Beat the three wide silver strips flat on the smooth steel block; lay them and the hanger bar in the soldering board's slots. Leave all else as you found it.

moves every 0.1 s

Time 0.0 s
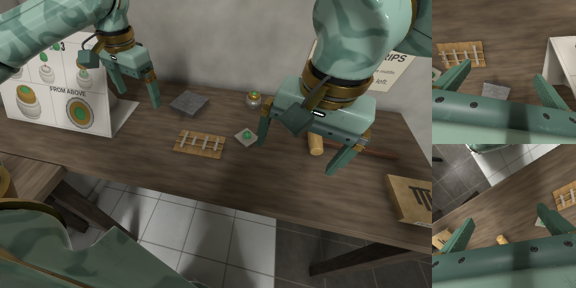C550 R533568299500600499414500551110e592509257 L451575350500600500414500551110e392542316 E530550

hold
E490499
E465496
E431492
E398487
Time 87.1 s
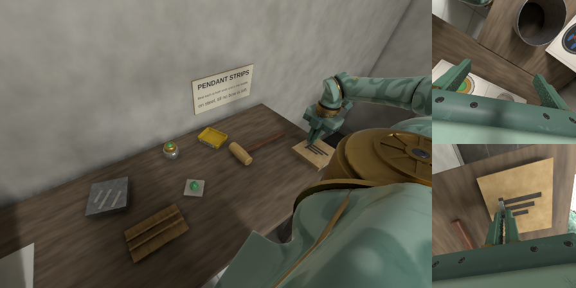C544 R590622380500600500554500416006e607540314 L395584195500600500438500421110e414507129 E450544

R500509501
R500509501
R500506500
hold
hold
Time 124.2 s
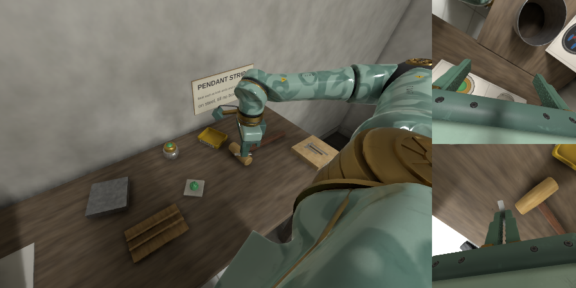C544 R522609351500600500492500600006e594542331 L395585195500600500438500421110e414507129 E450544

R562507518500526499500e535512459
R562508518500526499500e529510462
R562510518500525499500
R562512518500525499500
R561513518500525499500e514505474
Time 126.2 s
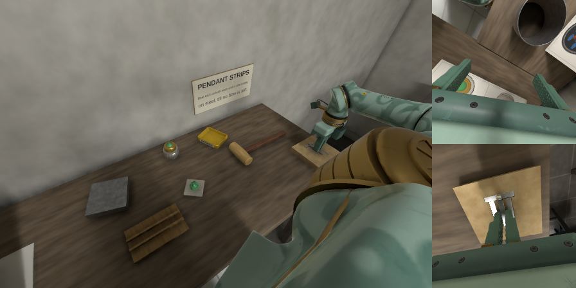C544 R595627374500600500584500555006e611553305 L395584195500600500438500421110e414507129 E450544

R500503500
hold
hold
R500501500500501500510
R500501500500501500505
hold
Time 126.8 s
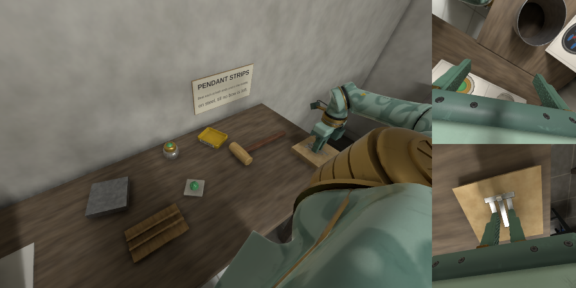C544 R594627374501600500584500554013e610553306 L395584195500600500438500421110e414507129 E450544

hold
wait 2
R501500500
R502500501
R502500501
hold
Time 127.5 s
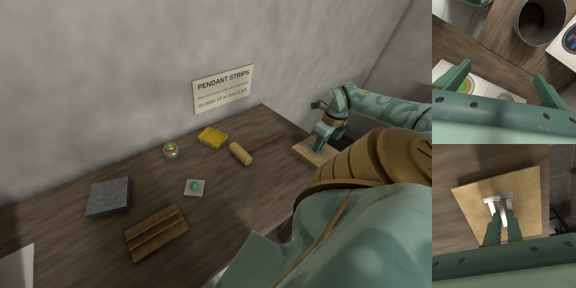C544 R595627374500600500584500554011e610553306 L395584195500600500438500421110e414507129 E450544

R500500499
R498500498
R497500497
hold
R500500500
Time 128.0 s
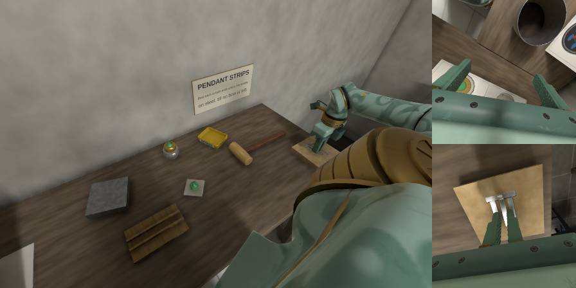C544 R594627373501600500584500554011e611553305 L395584195500600500438500421110e414507129 E450544

R501500501
R502495501500499500540
R502484501500499500540
R501472499500500500538e504492496
R501462497e504489493
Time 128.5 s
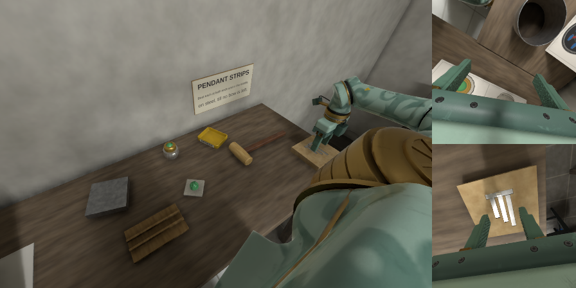C544 R595623374500600500584500555051e611550304 L395584195500600500438500421110e414507129 E450544

R502462496e505487492
R503472494e504489493
R503484495
R501493498
hold
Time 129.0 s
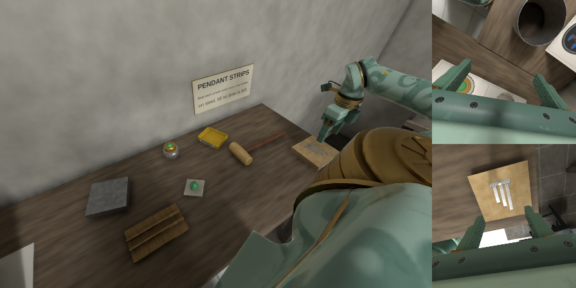C544 R596609372500600500584500554070e613546301 L395584195500600500438500421110e414507129 E450544

hold
R501500499
hold
hold
R500500500
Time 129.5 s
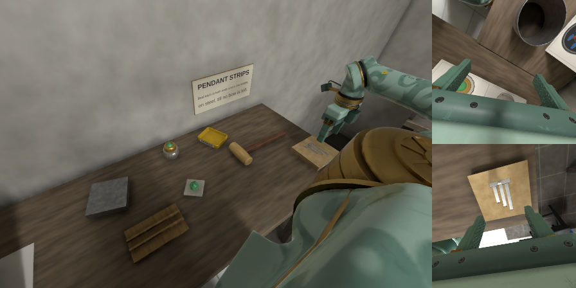C544 R596609372500600500584500554070e613546301 L395584195500600500438500421110e414507129 E450544

hold
hold
hold
hold
hold
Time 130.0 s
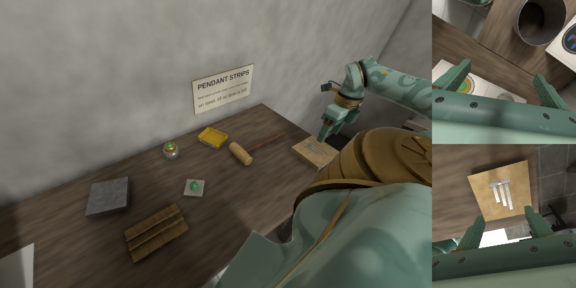C544 R596609372500600500584500554070e613546301 L395584195500600500438500421110e414507129 E450544

done
